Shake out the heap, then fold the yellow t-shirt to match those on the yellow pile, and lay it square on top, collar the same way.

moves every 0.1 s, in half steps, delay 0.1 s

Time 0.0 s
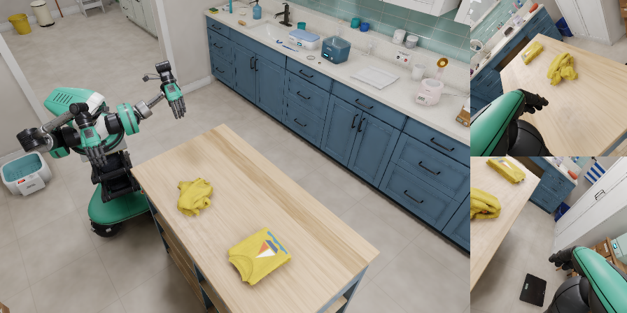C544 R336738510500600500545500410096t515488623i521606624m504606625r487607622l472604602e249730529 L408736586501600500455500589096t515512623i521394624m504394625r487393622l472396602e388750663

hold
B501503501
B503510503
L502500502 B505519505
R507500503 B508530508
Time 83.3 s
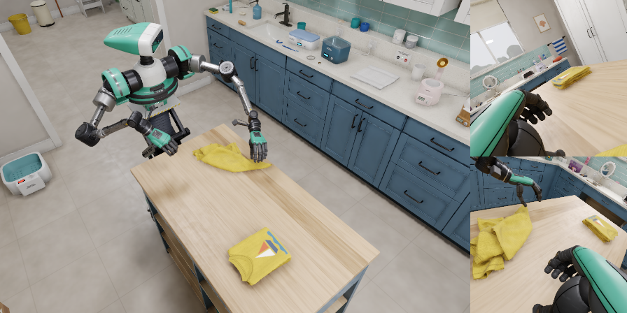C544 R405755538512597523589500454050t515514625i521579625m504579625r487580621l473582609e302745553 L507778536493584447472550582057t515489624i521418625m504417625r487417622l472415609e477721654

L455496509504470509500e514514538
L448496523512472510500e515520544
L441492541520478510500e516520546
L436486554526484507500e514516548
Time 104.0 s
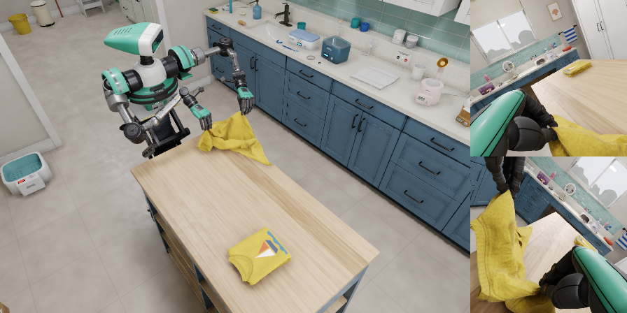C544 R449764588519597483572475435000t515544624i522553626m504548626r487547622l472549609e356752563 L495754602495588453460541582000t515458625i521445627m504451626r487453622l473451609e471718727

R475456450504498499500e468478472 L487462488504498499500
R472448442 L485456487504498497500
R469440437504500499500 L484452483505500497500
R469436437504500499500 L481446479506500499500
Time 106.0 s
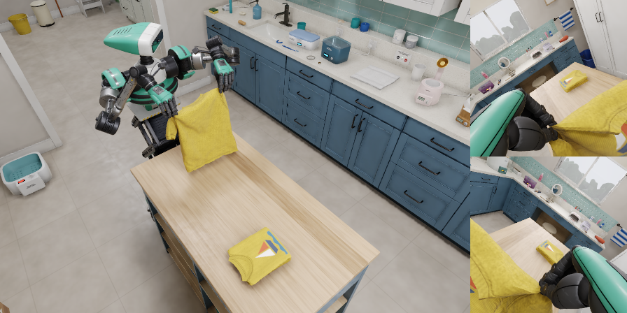C544 R420699532523597495572480434000t515545624i522553626m504548626r487547622l472549609e336721547 L471697571497596472455524586000t515458625i521445627m504451626r487453622l473451609e481707672

R481446469502500498500 L480450473504500499500e475454458
R483454477e500468502 L483458477e477460468
R486462480 L486466482502500500500e482474471
R489466486500500498500 L489470488e485478479
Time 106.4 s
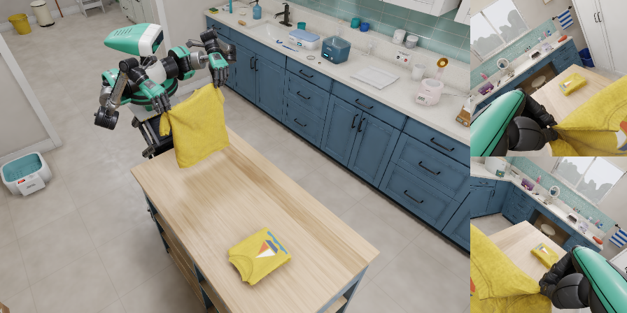C544 R417688526524597496572480434000t515545624i522553626m504548626r487547622l472549609e337714547 L467687565497597475455521587000t515458625i521445627m504451626r487453622l473451609e477698662

R492482491 L493484493
L497492496
hold
hold
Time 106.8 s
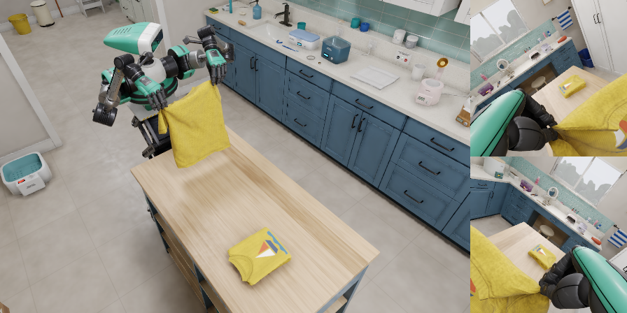C544 R415683524524597496572479434000t515545624i522553626m504548626r487547622l472549609e337711548 L466683563497597475455521587000t515458625i521445627m504451626r487453622l473451609e475695659

hold
hold
hold
L500500500502500500500
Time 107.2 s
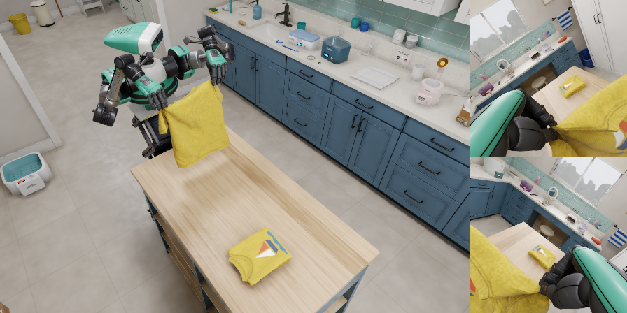C544 R415683524524597496572479434000t515545624i522553626m504548626r487547622l472549609e337711548 L466683563497597475455521587000t515458625i521445627m504451626r487453622l473451609e475695659

L500500500
L498498500
hold
hold
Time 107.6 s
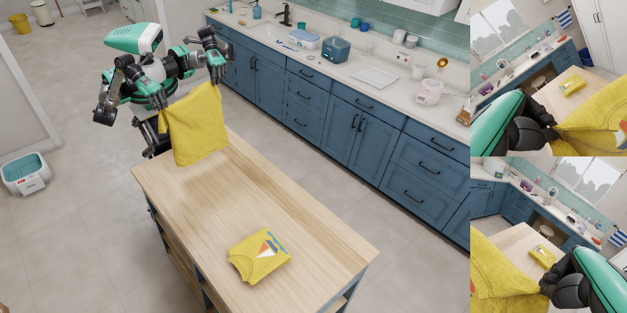C544 R415683523524597496572479434000t515545624i522553626m504548626r487547622l472549609e337711548 L466683563497597476455520587000t515458625i521445627m504451626r487453622l473451609e474695659

hold
R500498500
R500472500 L500474500
R500426500 L500428500
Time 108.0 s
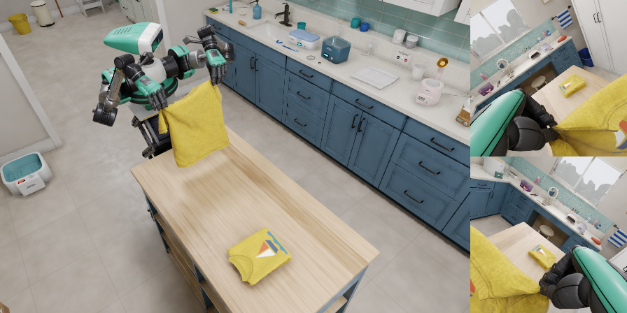C544 R415683523524597496572479434000t515545624i522553626m504548626r487547622l472549609e337711548 L466683563497597476455520587000t515458625i521445627m504451626r487453622l473451609e474695659

R505450493 L505450495
R514548481 L514548481
R519606474 L521606473
R516574478 L516576478
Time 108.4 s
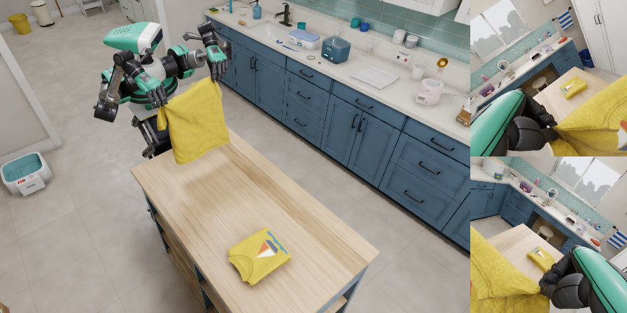C544 R417683521524597496572479434000t515545624i522553626m504548626r487547622l472549609e340707549 L467682561497597476455520587000t515458625i521445627m504451626r487453622l473451609e472693656

R500482500 L500482500e496488503
R479396527 L479394527e470436492
R479412529 L477410529
R500528502 L498528502
